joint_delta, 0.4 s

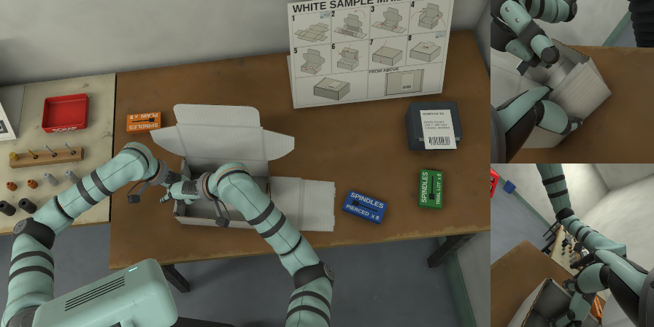R joints 54 15 -26 102 96 -92 0, 454 82 118, 1 34 -94, 1 94 34, 11, tips 13 37 104, 17 79 107, 3 42 105. L joints 58 44 -43 96 107 -87 -10, 507 100 19, 0 7 -100, -8 99 7, 5, tips 14 -33 104, 18 -51 104, 3 -51 103. Torso joints 185. Base. Camera 80 -235 1189, 41 14 -90, 14 -99 -9

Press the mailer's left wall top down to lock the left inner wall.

R493494496494490506490499t499500500i500503498m501500500 L496499501497498502495495t503489496i500504499m500504499
